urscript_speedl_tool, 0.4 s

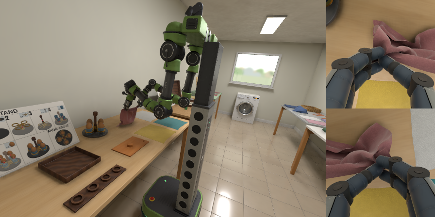R -183 379 1441, -27 95 13, 53 3 85, 0, tips 0 -6 145, 12 2 147, -12 3 147. L -270 377 1279, -28 95 13, 35 -3 93, 0, tips 0 5 145, 12 -3 147, -12 -3 147. Base. Camera 1381, 3 26 97, 99 -11 0

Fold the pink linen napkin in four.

speedl(in_tool([0.025, 0.002, -0.115, 0.01, 0.13, 0.01]), a=5) # right
rq_move(255) # right
set_thumb([0.000, 0.000, 0.000]) # right
set_index([0.000, 0.000, 0.000]) # right
set_middle([0.000, 0.000, 0.000]) # right
speedl(in_tool([0.017, 0.006, -0.114, -0.02, 0.14, 0.01]), a=5) # left
rq_move(255) # left
set_thumb([0.000, 0.000, 0.000]) # left
set_index([0.000, 0.000, 0.000]) # left
set_middle([0.000, 0.000, 0.000]) # left
set_base([0.000, 0.000, 0.000])
